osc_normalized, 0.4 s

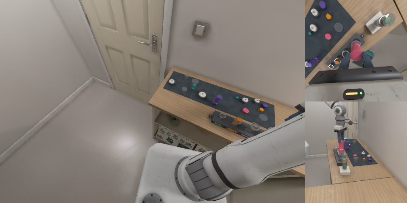R 352 -398 1063, 1 0 -100, -81 -59 -1, 38. Base. Camera -7 166 1569, 55 12 -83, 22 -98 0

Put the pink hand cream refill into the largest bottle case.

[0.001, 0.002, -0.385, 0.000, 0.000, 0.000, 0.43, 0.000, 0.000, 0.000]
